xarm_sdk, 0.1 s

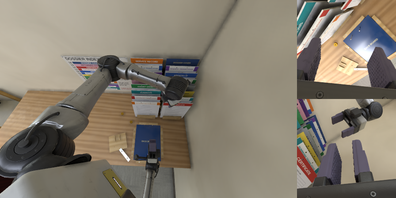R 259 54 301, 54 46 71, -54 -46 71, 20. L 479 134 457, 19 15 -97, -36 -91 -21, 70. Base. Head 42 62. Camera 208 43 951, 35 31 -88, 67 -74 0
right.set_servo_cartesian([259.2, 54.4, 301.4, 45.0, 0.0, 130.2])
right.set_gripper_position(181)
left.set_servo_cartesian([478.6, 134.1, 457.4, -167.7, -6.6, -22.8])
left.set_gripper_position(633)
base.move(0.0, 0.0, 0.0)
head.move(41.9, 62.0)

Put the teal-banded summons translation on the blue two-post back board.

right.set_servo_cartesian([262.7, 52.1, 302.4, 45.0, 0.0, 130.2])
left.set_servo_cartesian([482.3, 134.7, 454.4, -168.1, -6.4, -23.7])
left.set_gripper_position(271)
base.move(-0.1, -0.1, 0.0)
